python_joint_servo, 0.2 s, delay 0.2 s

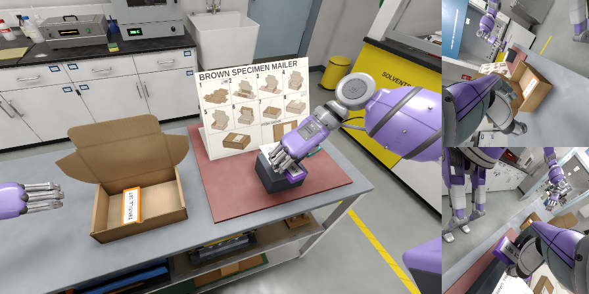R joints 46 66 -24 101 104 -82 -85, 409 -297 149, 17 2 -99, -20 98 -1, 40, tips 16 21 124, 21 76 125, 4 75 125, -13 74 121. L joints 88 82 -86 103 129 -41 -107, 463 300 155, 49 -8 -87, 4 100 -7, 58, tips 15 -10 124, 21 -83 125, 4 -83 125, -13 -83 122. Torso joints 470. Base. Head -17 46. Camera 144 -24 560, 67 -21 -72, -30 -96 0
right.servo_j([0.795, 1.155, -0.421, 1.766, 1.818, -1.435, -1.487])
right.gripper.move(0.040)
right.move_thumb(0.016, 0.021, 0.124)
right.move_index(0.021, 0.076, 0.125)
right.move_middle(0.004, 0.075, 0.125)
right.move_ring(-0.013, 0.074, 0.121)
left.servo_j([1.539, 1.427, -1.495, 1.798, 2.260, -0.708, -1.870])
left.gripper.move(0.058)
left.move_thumb(0.015, -0.010, 0.124)
left.move_index(0.021, -0.083, 0.125)
left.move_middle(0.004, -0.083, 0.125)
left.move_ring(-0.013, -0.083, 0.122)
torso.move(0.470)
base.move(0.000, 0.000, 0.000)
head.move(-0.301, 0.800)

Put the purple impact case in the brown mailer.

right.servo_j([0.955, 0.910, -0.573, 1.889, 1.580, -1.387, -1.117])
right.gripper.move(0.025)
right.move_thumb(0.016, 0.037, 0.121)
right.move_index(0.021, 0.066, 0.124)
right.move_middle(0.004, 0.070, 0.124)
right.move_ring(-0.013, 0.072, 0.121)
left.servo_j([1.539, 1.427, -1.495, 1.797, 2.262, -0.708, -1.872])
left.gripper.move(0.057)
left.move_thumb(0.015, -0.011, 0.125)
left.move_index(0.021, -0.083, 0.126)
head.move(-0.300, 0.800)
